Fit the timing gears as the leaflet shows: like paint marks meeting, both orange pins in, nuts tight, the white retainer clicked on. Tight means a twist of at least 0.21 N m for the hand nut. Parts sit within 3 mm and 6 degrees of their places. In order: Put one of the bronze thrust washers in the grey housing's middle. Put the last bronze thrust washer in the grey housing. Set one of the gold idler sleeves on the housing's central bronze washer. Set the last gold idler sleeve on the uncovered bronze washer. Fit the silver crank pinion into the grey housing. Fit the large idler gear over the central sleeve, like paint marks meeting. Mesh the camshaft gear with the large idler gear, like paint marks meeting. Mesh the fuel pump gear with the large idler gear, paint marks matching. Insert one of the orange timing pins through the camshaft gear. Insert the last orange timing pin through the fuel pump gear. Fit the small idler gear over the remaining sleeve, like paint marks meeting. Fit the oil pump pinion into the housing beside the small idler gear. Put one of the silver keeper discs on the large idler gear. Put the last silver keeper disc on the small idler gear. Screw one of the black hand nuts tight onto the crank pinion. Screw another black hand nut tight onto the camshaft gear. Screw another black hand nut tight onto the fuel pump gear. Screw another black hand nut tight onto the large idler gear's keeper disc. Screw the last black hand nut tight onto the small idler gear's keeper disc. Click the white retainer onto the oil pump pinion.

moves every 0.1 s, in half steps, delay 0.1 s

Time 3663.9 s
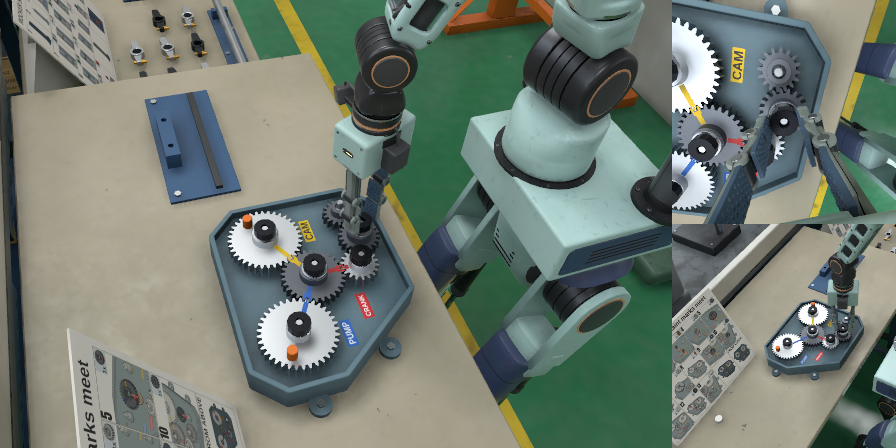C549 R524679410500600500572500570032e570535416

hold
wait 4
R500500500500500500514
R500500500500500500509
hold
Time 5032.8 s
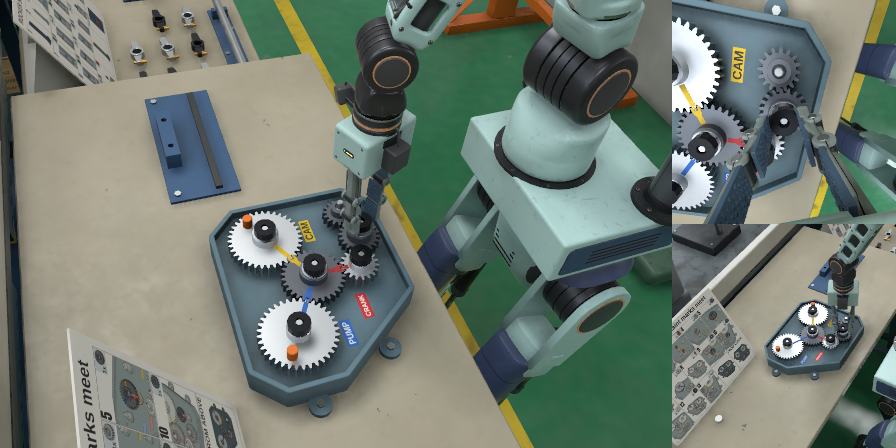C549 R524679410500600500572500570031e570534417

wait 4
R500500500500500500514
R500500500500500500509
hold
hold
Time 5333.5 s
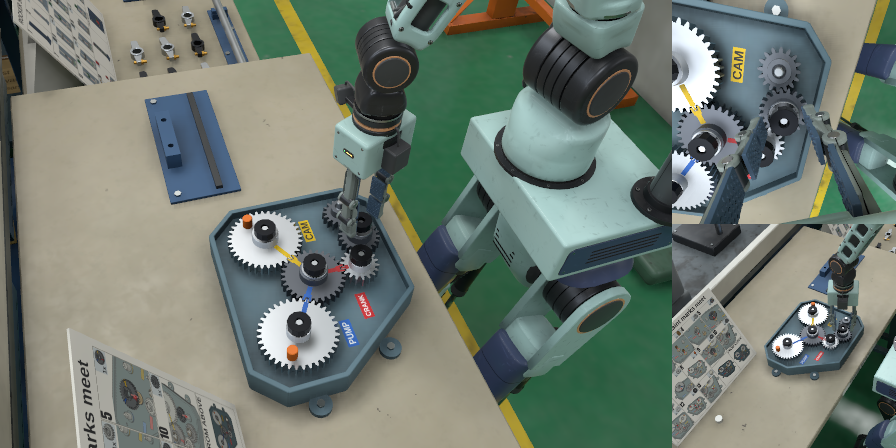C549 R524679410500600500572500570042e570534417

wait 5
R500500500500500500478
hold
hold
hold
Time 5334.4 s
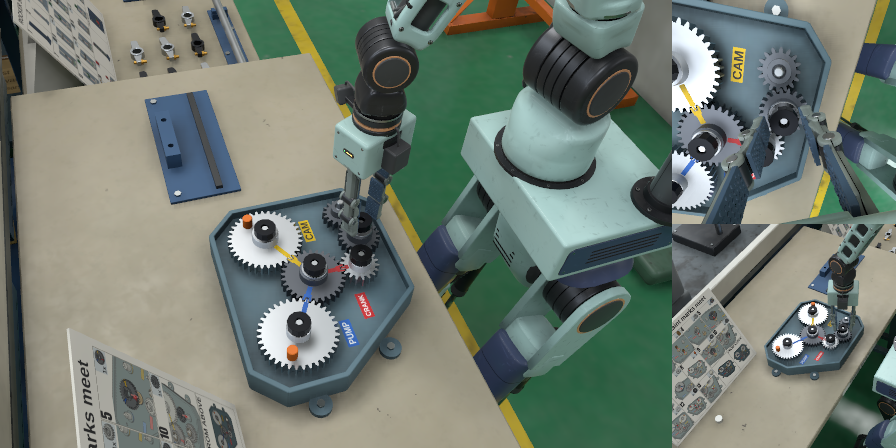C549 R524679410500600500572500570035e570534417

hold
hold
hold
hold
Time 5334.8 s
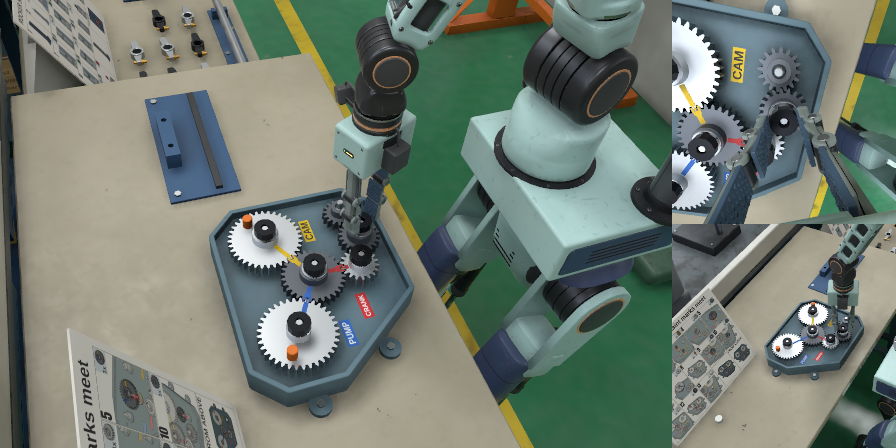C549 R524679410500600500572500570031e570534417

hold
hold
hold
R500500500500500500515
R500500500500500500509
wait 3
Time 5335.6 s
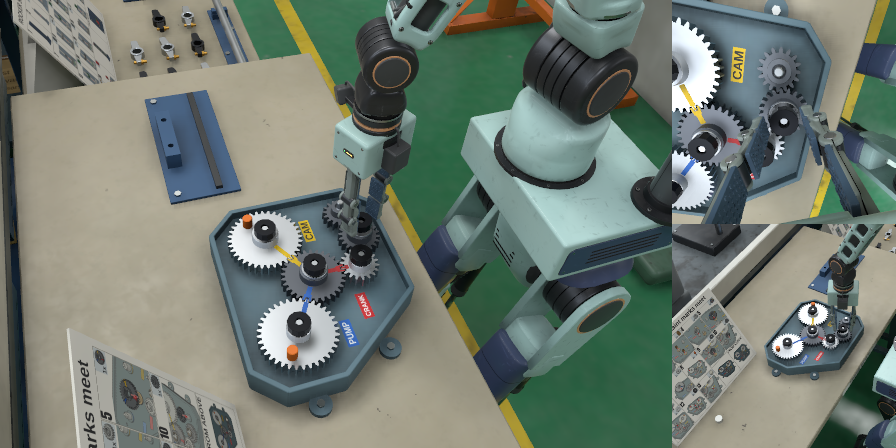C549 R524679410500600500572500570041e570534417

hold
hold
hold
R500500500500500500478
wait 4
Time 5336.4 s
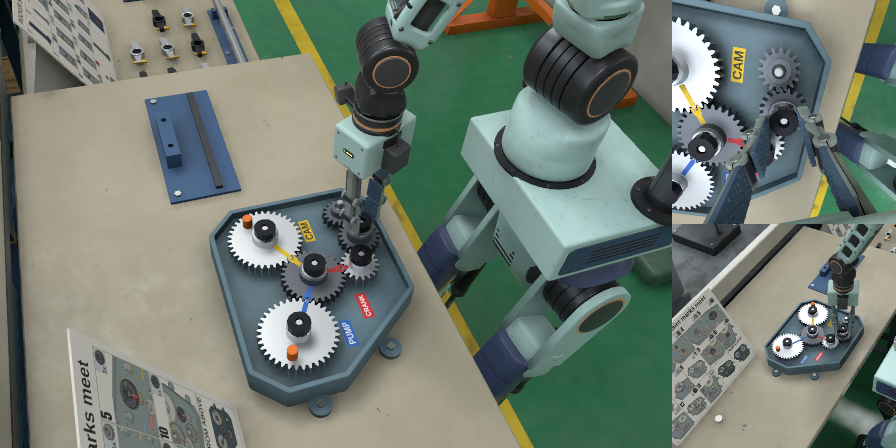C549 R524679410500600500572500570032e570534417

hold
hold
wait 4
R500500500500500500514
R500500500500500500509
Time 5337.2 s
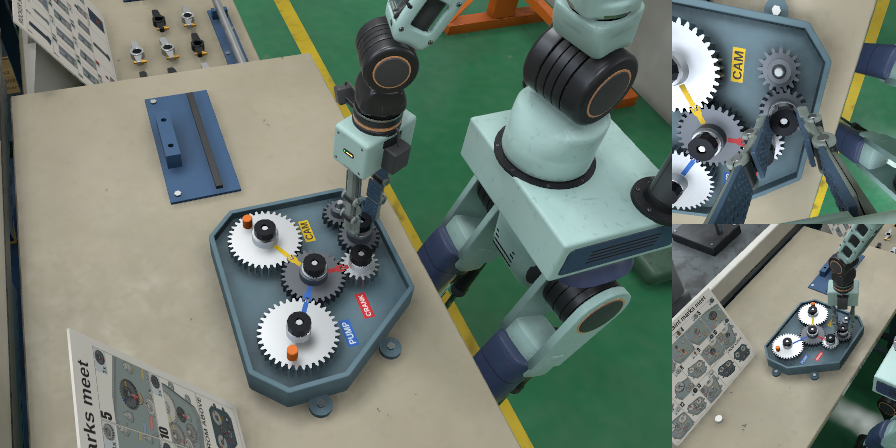C549 R524679410500600500572500570031e570534417

hold
hold
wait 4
R500500500500500500478
hold
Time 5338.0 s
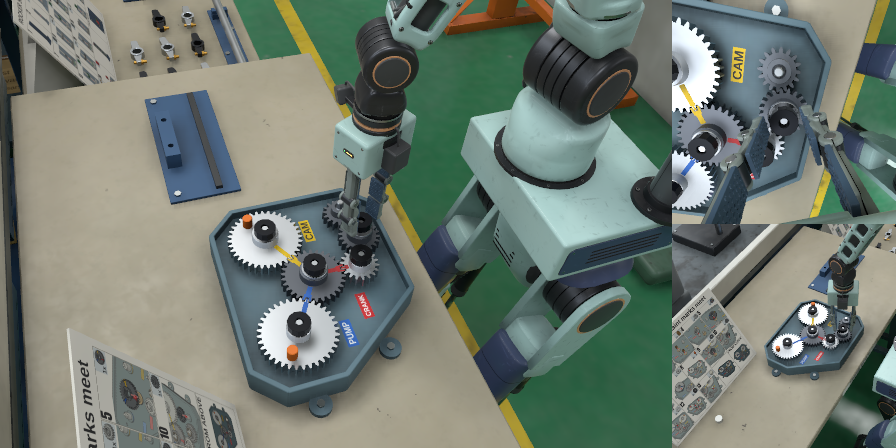C549 R524679410500600500572500570041e570534417

hold
hold
hold
hold
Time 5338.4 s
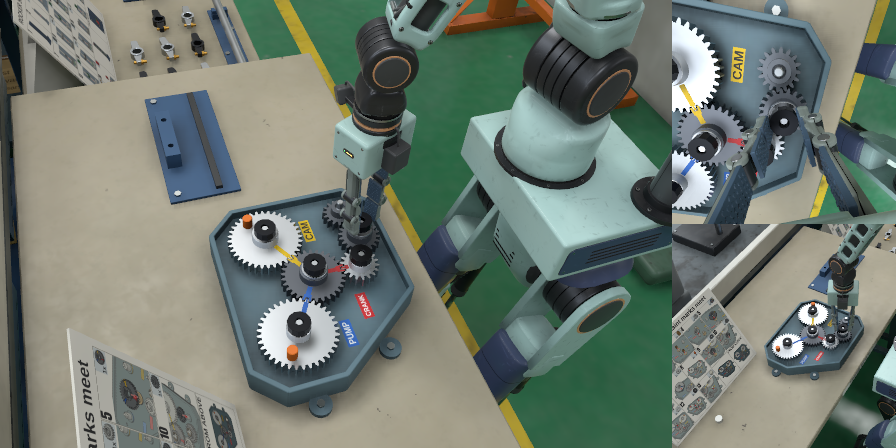C549 R524679410500600500572500570032e570534417

hold
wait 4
R500500500500500500514
R500500500500500500509
hold
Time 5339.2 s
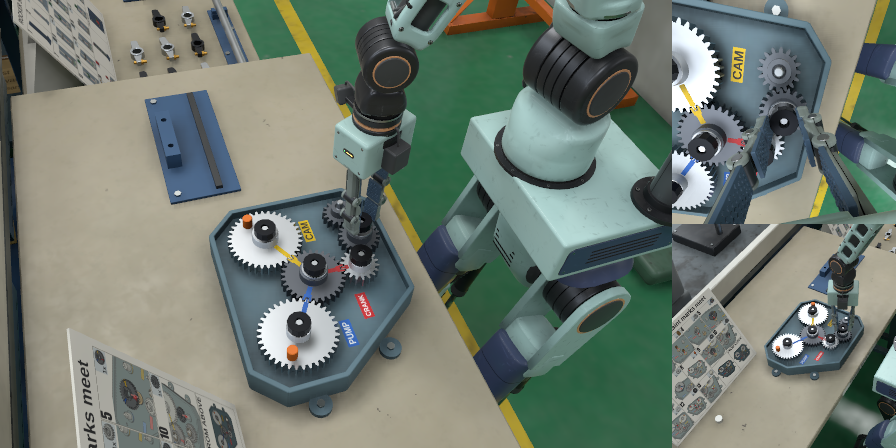C549 R524679410500600500572500570033e570534417

hold
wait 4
R500500500500500500478
hold
hold
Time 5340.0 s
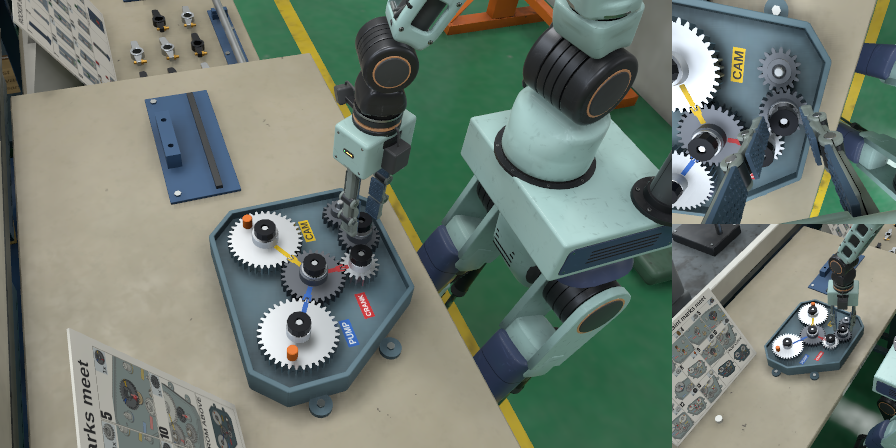C549 R524679410500600500572500570039e570534417

hold
hold
hold
hold
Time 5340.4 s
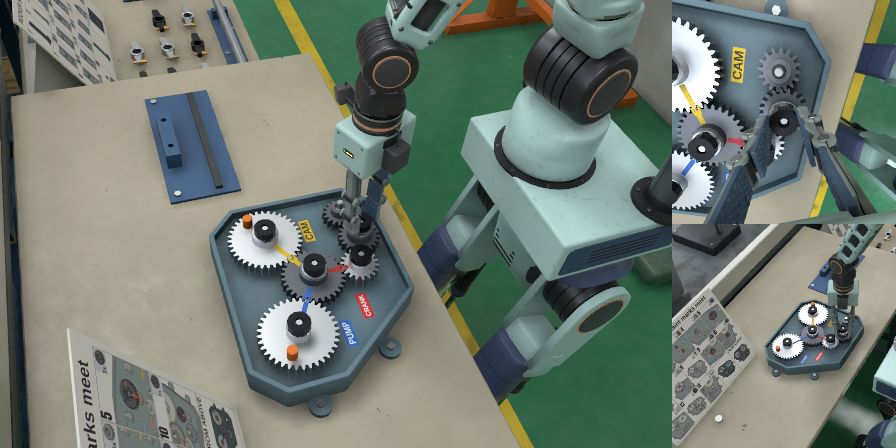C549 R524679410500600500572500570031e570534417

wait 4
R500500500500500500515
R500500500500500500509
hold
hold
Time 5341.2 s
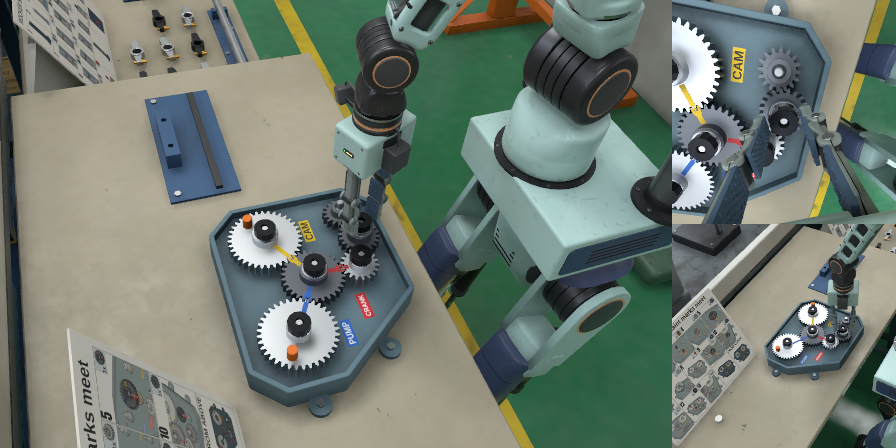C549 R524679410500600500572500570044e570534417

hold
hold
hold
hold
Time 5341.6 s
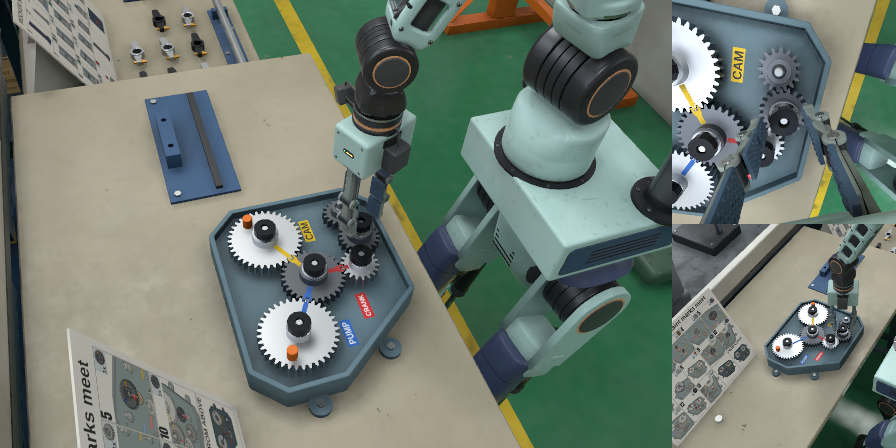C549 R524679410500600500572500570041e570534417

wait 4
R500500500500500500478
hold
hold
hold
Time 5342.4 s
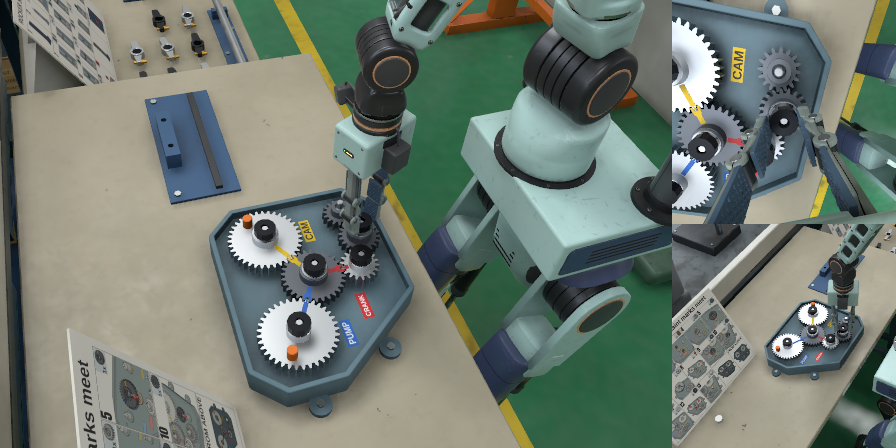C549 R524679410500600500572500570032e570534417

hold
hold
hold
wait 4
R500500500500500500515
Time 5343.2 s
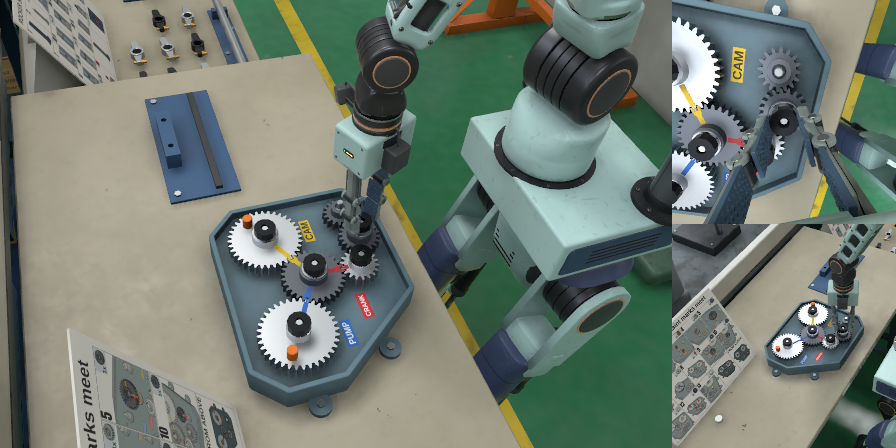C549 R524679410500600500572500570031e570534417

R500500500500500500509
hold
hold
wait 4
R500500500500500500478
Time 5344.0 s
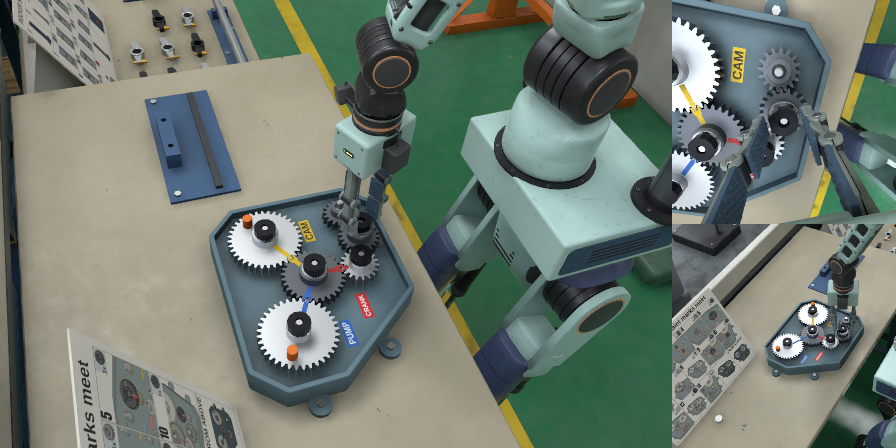C549 R524679410500600500572500570041e570534417

hold
hold
hold
hold
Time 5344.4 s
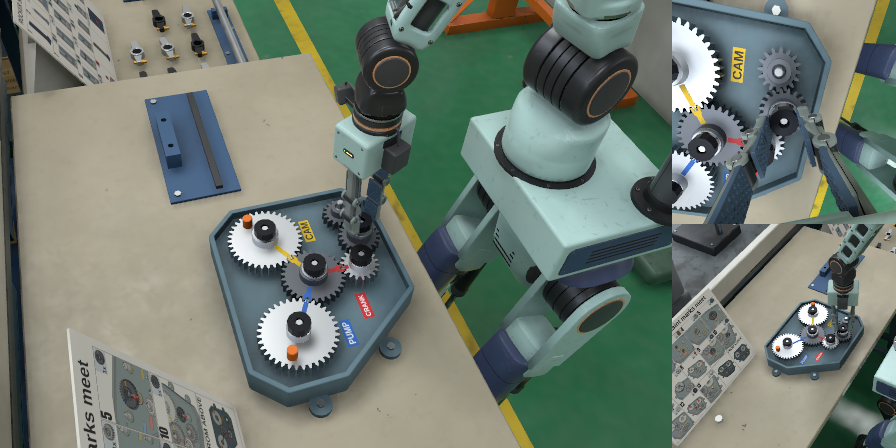C549 R524679410500600500572500570032e570534417

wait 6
R500500500500500500515
R500500500500500500509
hold
hold
hold
hold
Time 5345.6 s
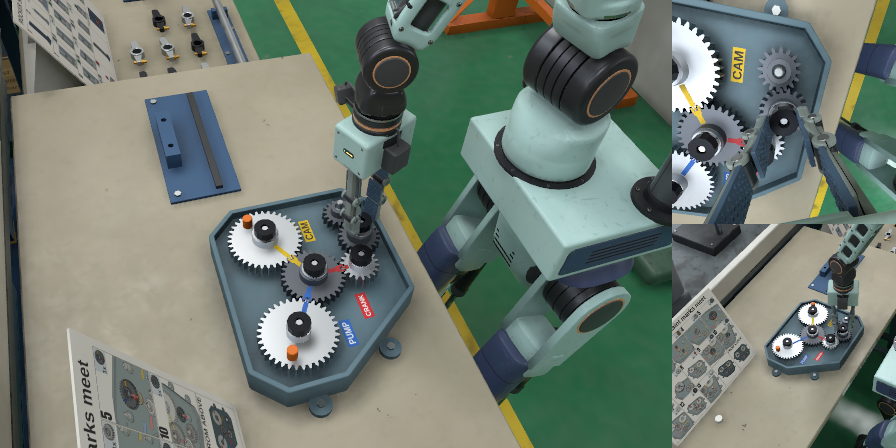C549 R524679410500600500572500570032e570534417

hold
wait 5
R500500500500500500478
hold
hold
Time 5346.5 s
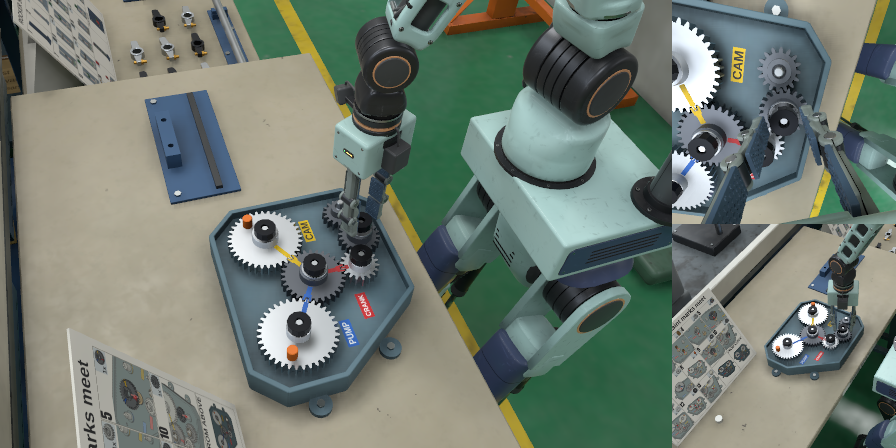C549 R524679410500600500572500570039e570534417

hold
hold
hold
hold
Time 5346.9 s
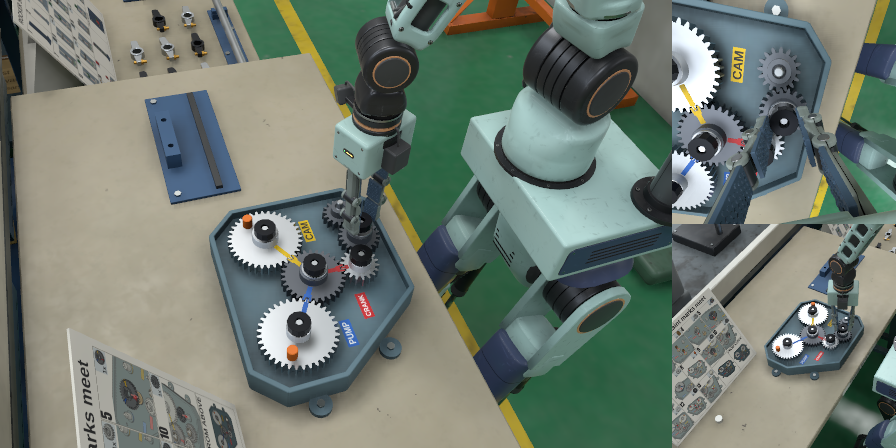C549 R524679410500600500572500570031e570534417

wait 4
R500500500500500500515
R500500500500500500509
hold
hold
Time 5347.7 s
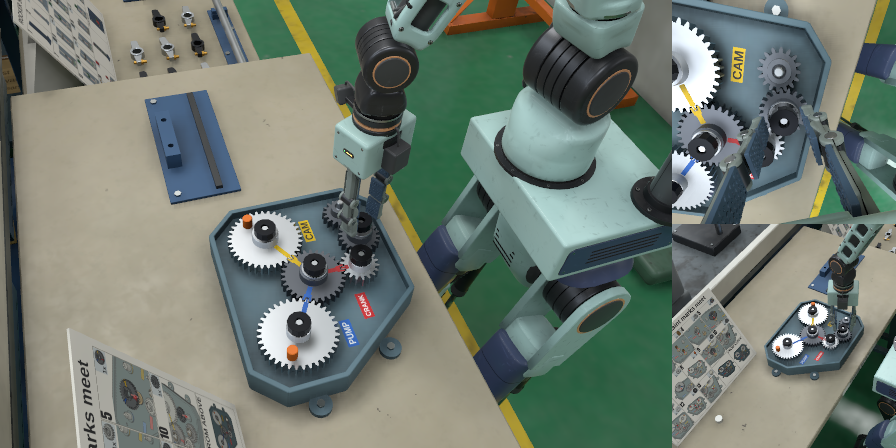C549 R524679410500600500572500570041e570534417

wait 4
R500500500500500500478
hold
hold
hold
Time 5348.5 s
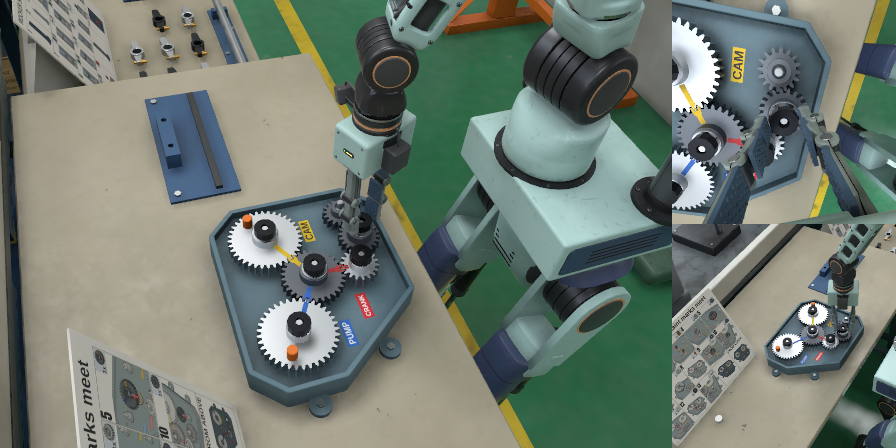C549 R524679410500600500572500570032e570534417

hold
hold
hold
hold
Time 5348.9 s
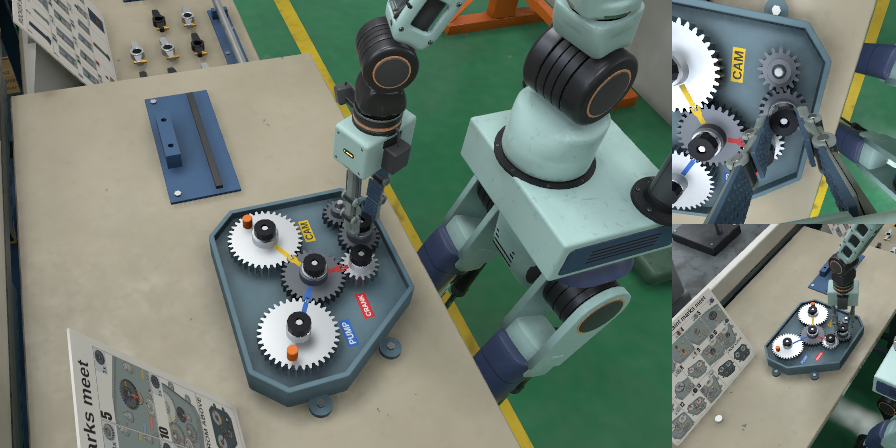C549 R524679410500600500572500570031e570534417

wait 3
R500500500500500500515
R500500500500500500509
hold
hold
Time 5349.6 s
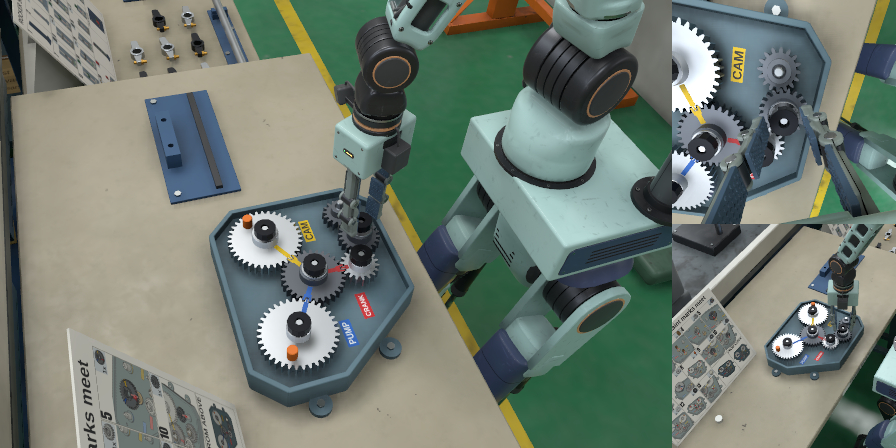C549 R524679410500600500572500570040e570534417

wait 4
R500500500500500500478
hold
hold
hold
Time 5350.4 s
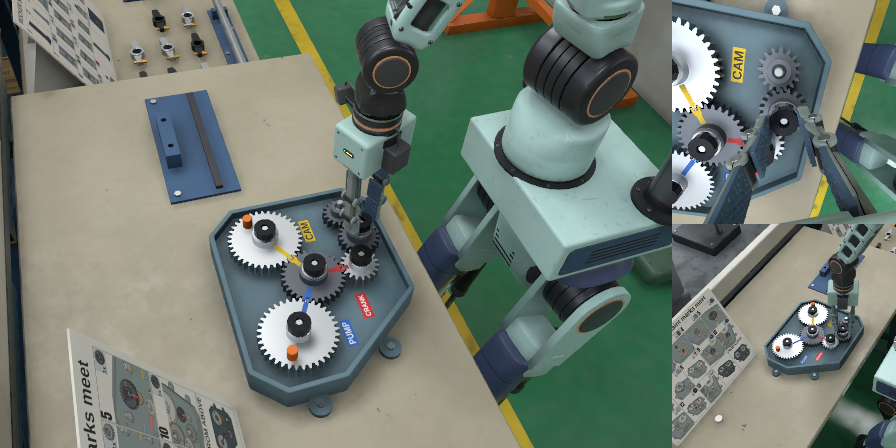C549 R524679410500600500572500570032e570534417

hold
hold
hold
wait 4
R500500500500500500515
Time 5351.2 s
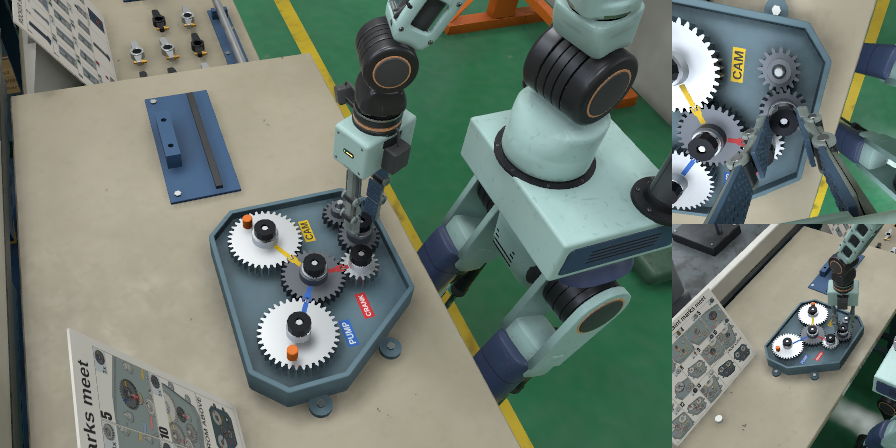C549 R524679410500600500572500570031e570534417

R500500500500500500509
hold
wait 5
R500500500500500500478
hold
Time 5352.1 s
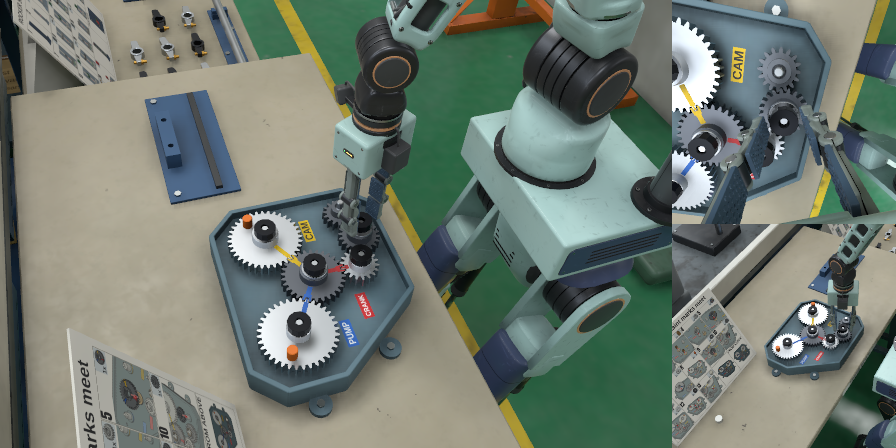C549 R524679410500600500572500570040e570534417

hold
hold
hold
hold
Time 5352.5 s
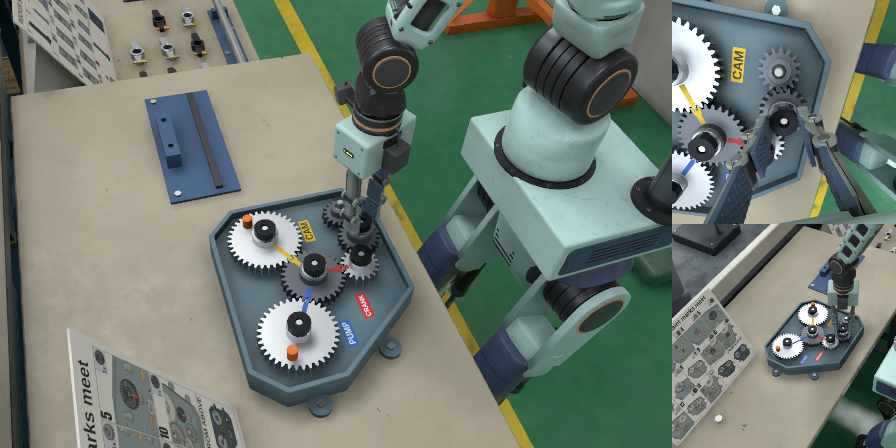C549 R524679410500600500572500570032e570534417

hold
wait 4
R500500500500500500515
R500500500500500500509
hold
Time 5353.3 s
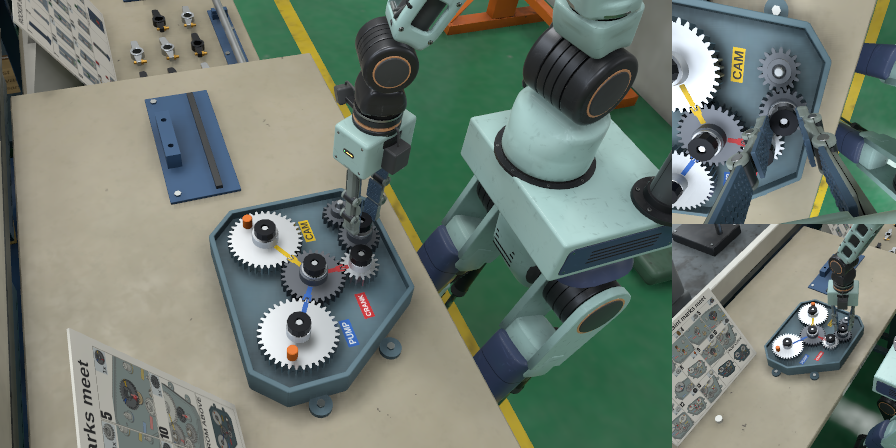C549 R524679410500600500572500570033e570534417

hold
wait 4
R500500500500500500478
hold
hold
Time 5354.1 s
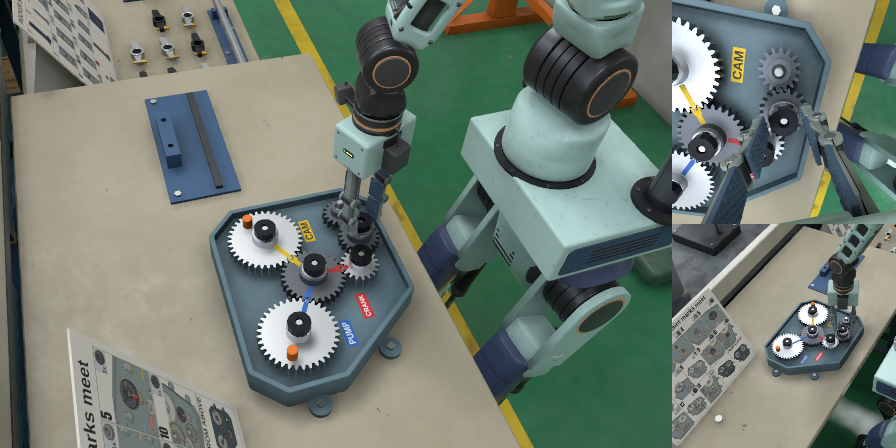C549 R524679410500600500572500570039e570534417

hold
hold
hold
hold
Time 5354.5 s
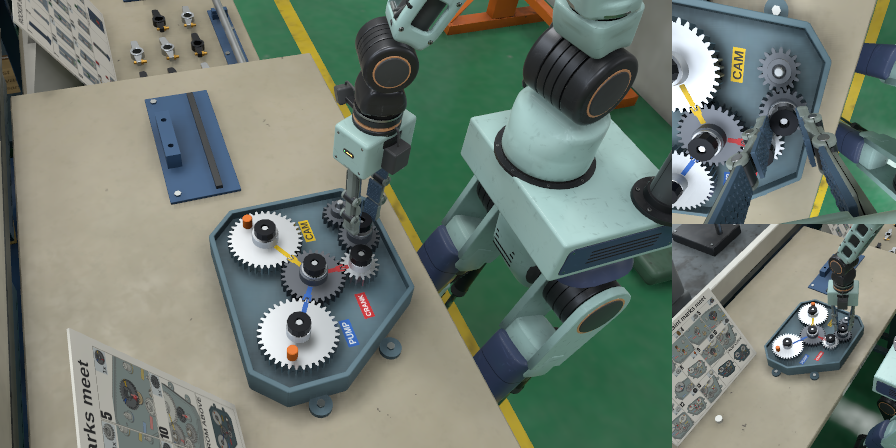C549 R524679410500600500572500570031e570534417

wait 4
R500500500500500500514
R500500500500500500509
hold
hold
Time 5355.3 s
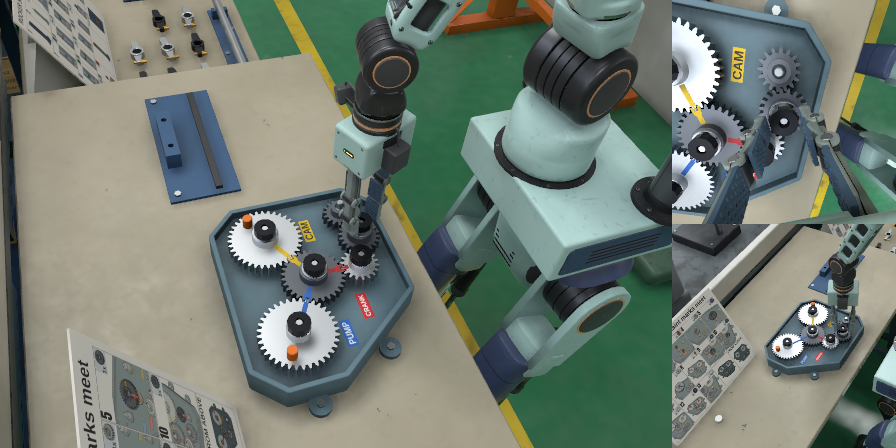C549 R524679410500600500572500570041e570534417

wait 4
R500500500500500500478
hold
hold
hold
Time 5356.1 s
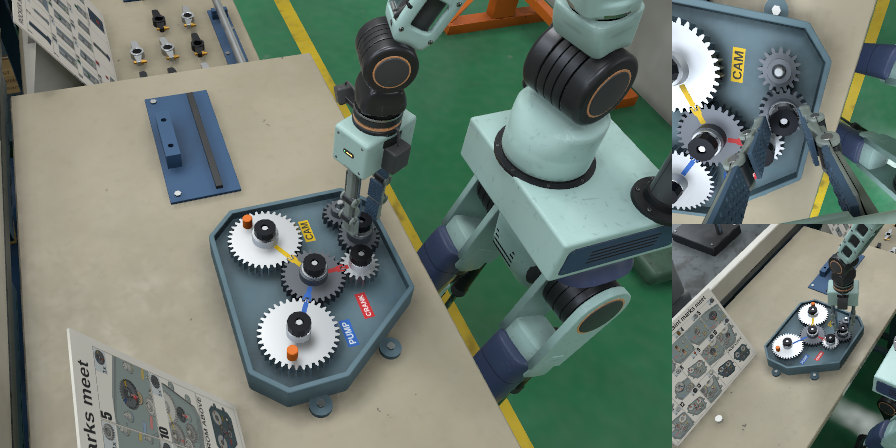C549 R524679410500600500572500570033e570534417

hold
hold
hold
hold
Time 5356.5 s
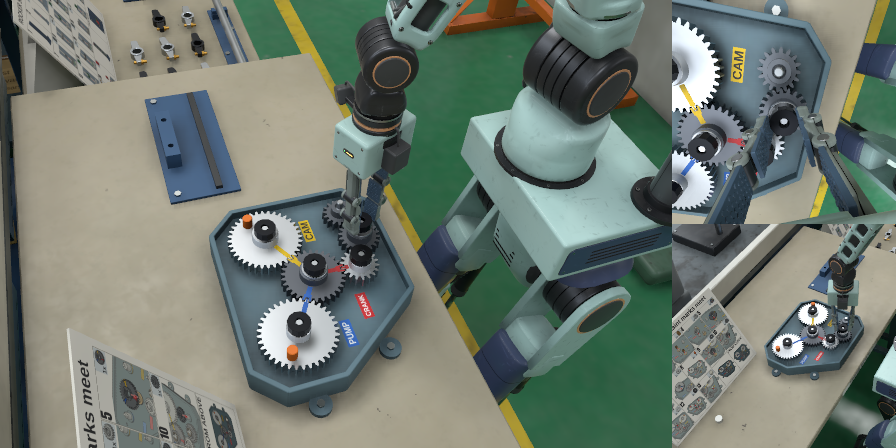C549 R524679410500600500572500570031e570534417

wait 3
R500500500500500500515
R500500500500500500509
hold
hold
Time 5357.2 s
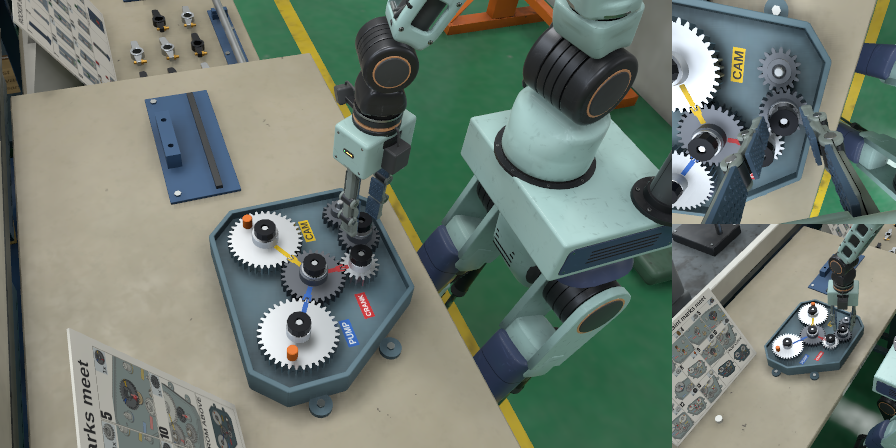C549 R524679410500600500572500570040e570534417

hold
hold
hold
hold
R500500500500500500478
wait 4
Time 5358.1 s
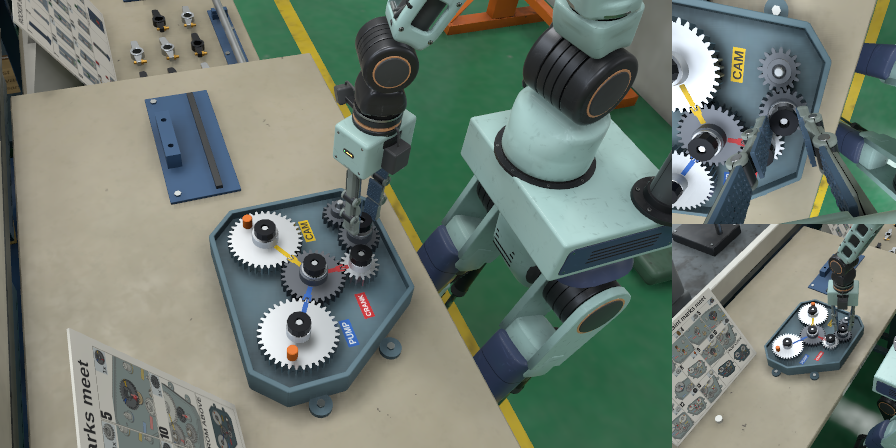C549 R524679410500600500572500570032e570534417

hold
hold
hold
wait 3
R500500500500500500515
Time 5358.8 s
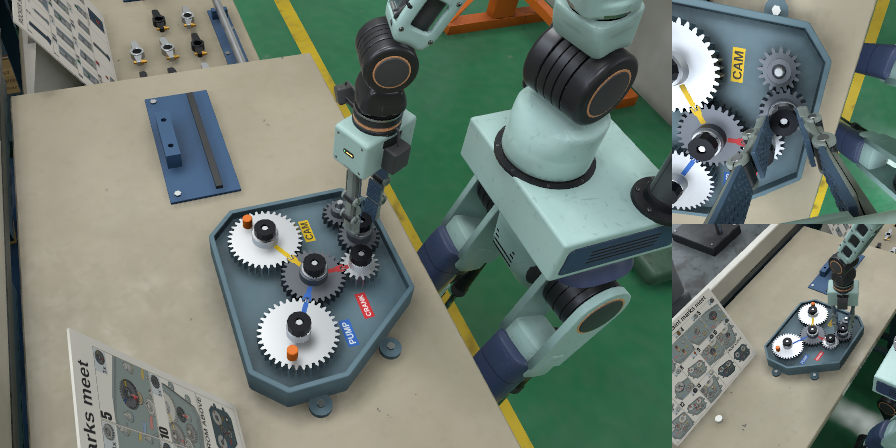C549 R524679410500600500572500570031e570534417

R500500500500500500509
hold
hold
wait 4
R500500500500500500478
